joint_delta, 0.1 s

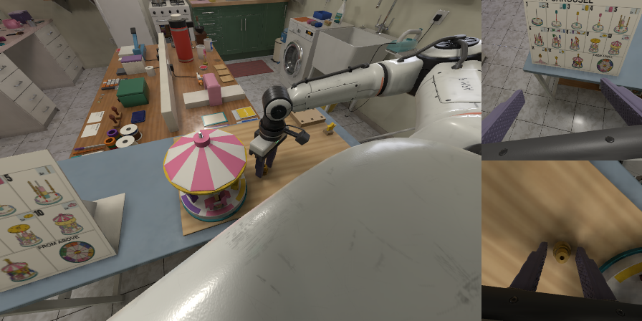R joints 99 73 -116 126 82 -75 -138, 344 -314 29, -1 0 -100, -19 98 0, 48. L joints 124 117 -52 137 117 -109 25, 234 420 351, 65 0 -76, 0 -100 0, 128. Torso joints 395. Base. Head -37 52. Camera 130 -46 497, 49 -38 -78, -61 -80 0

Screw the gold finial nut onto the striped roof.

R494499498499494506502500 B500500500 E501500
